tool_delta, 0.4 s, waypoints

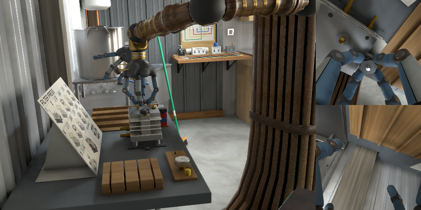R -241 285 1687, -64 77 0, -27 -22 -94, 150, tips 0 -85 179, 146 0 157, 0 85 179, -146 0 157. L -84 337 1367, 1 100 0, -100 1 10, 32, tips 0 26 177, 26 0 177, 0 -26 177, -26 0 177. Base. Camera 484, -1 25 97, 100 4 0

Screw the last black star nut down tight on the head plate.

R500500500500500500501t500500500i500500500m500500500r499500500 L500500499499500575486t500488494i480500490m501519490r518500491 B501500500
